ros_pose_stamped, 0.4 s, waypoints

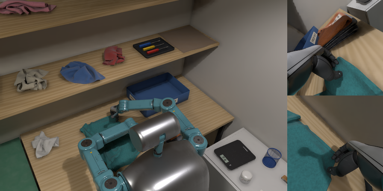R 700 -79 16, 1 0 -100, 100 0 1, 27, tips 15 26 125, 21 68 126, 4 67 125. L 448 -151 16, 1 0 -100, -27 96 0, 23, tips 14 -27 125, 21 -66 125, 4 -66 125. Base. Camera -444 472 1311, 63 -43 -65, -53 -84 4
right_pose: {position: {x: 0.6999, y: -0.0793, z: 0.0161}, orientation: {x: 0.707, y: 0.707, z: 0.001, w: 0.003}}
right_gripper: {position: 0.0267}
right_thumb: {thumb_x: 0.0151, thumb_y: 0.0257, thumb_z: 0.1247}
right_index: {index_x: 0.0208, index_y: 0.0675, index_z: 0.1256}
right_middle: {middle_x: 0.0042, middle_y: 0.0673, middle_z: 0.1254}
left_pose: {position: {x: 0.4478, y: -0.1512, z: 0.0157}, orientation: {x: -0.135, y: 0.991, z: 0.001, w: 0.004}}
left_gripper: {position: 0.0233}
left_thumb: {thumb_x: 0.0145, thumb_y: -0.0274, thumb_z: 0.1245}
left_index: {index_x: 0.0207, index_y: -0.0658, index_z: 0.1252}
left_middle: {middle_x: 0.0039, middle_y: -0.0656, middle_z: 0.1251}
base: {forward: 0.0000, left: 0.0000, turn_left: 0.000}

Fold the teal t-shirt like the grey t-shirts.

right_pose: {position: {x: 0.6985, y: -0.0803, z: 0.0123}, orientation: {x: 0.707, y: 0.707, z: 0.000, w: 0.001}}
right_gripper: {position: 0.0191}
right_thumb: {thumb_x: 0.0151, thumb_y: 0.0296, thumb_z: 0.1243}
right_index: {index_x: 0.0214, index_y: 0.0635, index_z: 0.1252}
right_middle: {middle_x: 0.0042, middle_y: 0.0623, middle_z: 0.1254}
left_pose: {position: {x: 0.4476, y: -0.1492, z: 0.0129}, orientation: {x: -0.134, y: 0.991, z: 0.005, w: 0.002}}
left_gripper: {position: 0.0153}
left_thumb: {thumb_x: 0.0154, thumb_y: -0.0316, thumb_z: 0.1243}
left_index: {index_x: 0.0213, index_y: -0.0602, index_z: 0.1256}
left_middle: {middle_x: 0.0039, middle_y: -0.0620, middle_z: 0.1253}
base: {forward: -0.0001, left: 0.0000, turn_left: 0.000}
